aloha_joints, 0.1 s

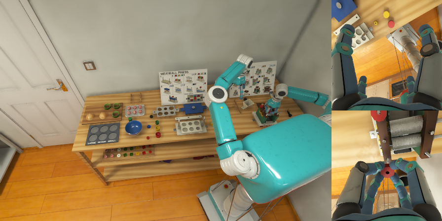R joints 33 70 -39 116 74 -91 -153, 380 -360 160, 0 1 -100, -94 -34 0, 17, tips 0 -14 123, 16 0 122, 0 17 123, -15 0 123. L joints 109 16 -71 59 -75 99 -23, 468 -40 417, 1 0 -100, -1 -100 0, 126, tips 0 73 123, 73 0 123, 0 -73 123, -73 0 123. Torso joints 598. Base. Camera -163 640 1211, 62 -21 -76, -36 -93 -4
[1.905, 0.283, -1.246, 1.035, -1.308, 1.730, -0.403, 1.00, 0.000, 0.073, 0.123, 0.073, 0.000, 0.123, 0.000, -0.073, 0.123, -0.073, 0.000, 0.123, 0.579, 1.214, -0.679, 2.030, 1.299, -1.583, -2.668, 0.14, 0.000, -0.014, 0.123, 0.016, 0.000, 0.122, 0.000, 0.017, 0.123, -0.015, 0.000, 0.123, 0.598, 0.000, 0.000, 0.000]

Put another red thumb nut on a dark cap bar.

[1.905, 0.284, -1.246, 1.036, -1.308, 1.730, -0.403, 1.00, 0.000, 0.073, 0.123, 0.073, 0.000, 0.123, 0.000, -0.073, 0.123, -0.073, 0.000, 0.123, 0.569, 1.204, -0.677, 2.026, 1.284, -1.582, -2.670, 0.02, 0.000, 0.003, 0.113, -0.006, 0.000, 0.110, 0.000, -0.008, 0.108, 0.009, 0.000, 0.108, 0.598, 0.000, 0.000, 0.000]
